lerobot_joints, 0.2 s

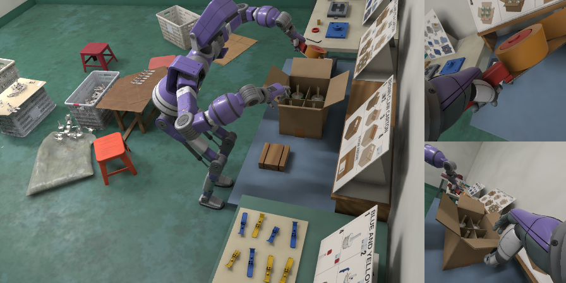R joints 102 71 -48 103 117 -59 -26, 529 -222 298, 18 37 -91, 55 73 40, 62, tips 15 9 124, 24 85 125, 6 85 125, -10 41 66. L joints 131 84 -94 111 69 -78 65, 485 413 157, -11 -14 -98, -81 -56 17, 0, tips 38 -74 93, 18 -31 98, 5 -31 75, -9 -27 72. Torso joints 338. Base. Camera 844 -1533 1326, -34 66 -67, 93 34 -14
{"right_j1.pos": 102.4, "right_j2.pos": 71.2, "right_j3.pos": -48.2, "right_j4.pos": 102.5, "right_j5.pos": 117.4, "right_j6.pos": -59.1, "right_j7.pos": -25.7, "right_grip.pos": 64, "right_thumb_x.pos": 15.4, "right_thumb_y.pos": 8.6, "right_thumb_z.pos": 124.3, "right_index_x.pos": 24.0, "right_index_y.pos": 85.4, "right_index_z.pos": 125.2, "right_middle_x.pos": 6.1, "right_middle_y.pos": 85.1, "right_middle_z.pos": 125.2, "right_ring_x.pos": -9.9, "right_ring_y.pos": 40.6, "right_ring_z.pos": 65.7, "left_j1.pos": 130.8, "left_j2.pos": 83.7, "left_j3.pos": -94.4, "left_j4.pos": 110.9, "left_j5.pos": 69.3, "left_j6.pos": -78.2, "left_j7.pos": 64.7, "left_grip.pos": 0, "left_thumb_x.pos": 38.0, "left_thumb_y.pos": -74.1, "left_thumb_z.pos": 93.3, "left_index_x.pos": 18.0, "left_index_y.pos": -31.0, "left_index_z.pos": 98.1, "left_middle_x.pos": 5.4, "left_middle_y.pos": -31.0, "left_middle_z.pos": 74.7, "left_ring_x.pos": -8.6, "left_ring_y.pos": -26.8, "left_ring_z.pos": 71.9, "t1.pos": 338.0, "forward.pos": 0.0, "left.pos": 0.0, "turn_left.pos": 0.0}

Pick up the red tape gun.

{"right_j1.pos": 103.1, "right_j2.pos": 67.8, "right_j3.pos": -49.5, "right_j4.pos": 95.4, "right_j5.pos": 126.2, "right_j6.pos": -63.7, "right_j7.pos": -39.4, "right_grip.pos": 64, "right_thumb_x.pos": 15.4, "right_thumb_y.pos": 8.5, "right_thumb_z.pos": 124.3, "right_index_x.pos": 24.0, "right_index_y.pos": 85.2, "right_index_z.pos": 125.2, "right_middle_x.pos": 6.1, "right_middle_y.pos": 85.2, "right_middle_z.pos": 125.1, "right_ring_x.pos": -9.9, "right_ring_y.pos": 40.6, "right_ring_z.pos": 65.8, "left_j1.pos": 131.9, "left_j2.pos": 79.8, "left_j3.pos": -105.9, "left_j4.pos": 117.2, "left_j5.pos": 55.8, "left_j6.pos": -78.2, "left_j7.pos": 77.6, "left_grip.pos": 0, "left_thumb_x.pos": 33.1, "left_thumb_y.pos": -91.0, "left_thumb_z.pos": 70.7, "left_index_x.pos": 17.8, "left_index_y.pos": -29.9, "left_index_z.pos": 97.3, "left_middle_x.pos": 5.4, "left_middle_y.pos": -32.4, "left_middle_z.pos": 71.3, "left_ring_x.pos": -8.6, "left_ring_y.pos": -27.5, "left_ring_z.pos": 69.3, "t1.pos": 337.3, "forward.pos": 0.0, "left.pos": -0.2, "turn_left.pos": 0.0}
